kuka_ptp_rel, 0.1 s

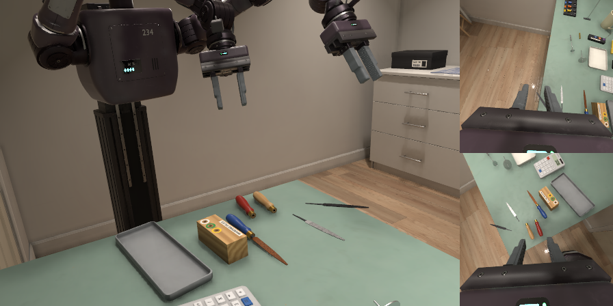R joints 136 -9 -125 87 -64 25 34, 541 28 244, 39 -18 -90, -54 -84 -7, 44. L joints 119 23 -123 58 -54 14 129, 764 218 290, 58 -3 -82, -5 -100 0, 32. Torso joints 653. Camera 1190 -463 394, -77 56 -32, 61 79 -7

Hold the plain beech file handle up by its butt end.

R: PTP_REL {A1 -1.41, A2 0.08, A3 1.17, A4 -1.02, A5 -0.78, A6 -1.50, A7 -4.56}
L: PTP_REL {A1 0.00, A2 -0.10, A3 -0.01, A4 -0.14, A5 -0.04, A6 0.08, A7 -0.03}
